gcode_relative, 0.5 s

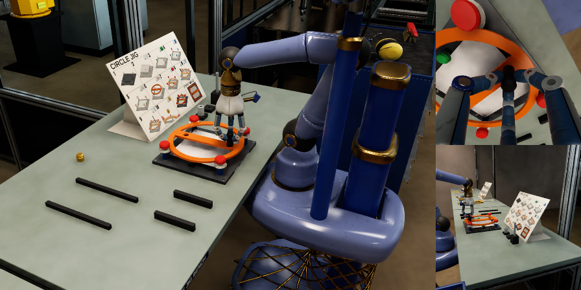R 257 111 92, -1 0 -100, -33 94 0, 16, tips 0 -16 146, 15 8 146, -13 8 146. Base. Camera -186 1125 747, 37 -77 -53, -90 -43 0

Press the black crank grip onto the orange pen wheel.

G91 G1 X1.0 Y-1.1 Z4.4 A0.0 B0.0 C0.0 S27.3
M100 (thumb) 0.0 -16.0 4.5
M100 (index) 15.7 10.7 6.4
M100 (middle) -17.8 10.2 6.6
